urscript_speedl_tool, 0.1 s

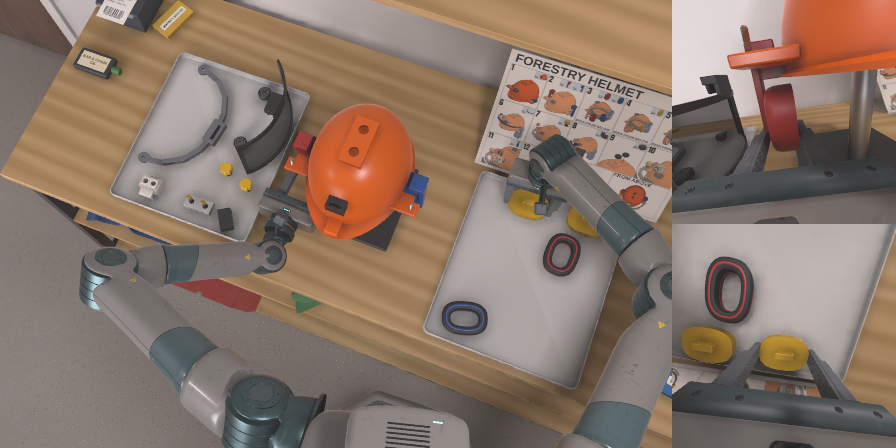R 339 1634 587, 0 100 0, -94 0 35, 85. L -132 1581 686, 40 9 91, 92 0 -40, 48. Base. Camera 1657, -5 95 32, 100 6 0

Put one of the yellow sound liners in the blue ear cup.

speedl(in_tool([0.000, 0.000, 0.000, 0.00, 0.00, 0.00]), a=5) # right
rq_move(98) # right
speedl(in_tool([0.000, 0.000, 0.000, 0.00, 0.00, 0.00]), a=5) # left
rq_move(160) # left
set_base([0.000, 0.000, 0.00])
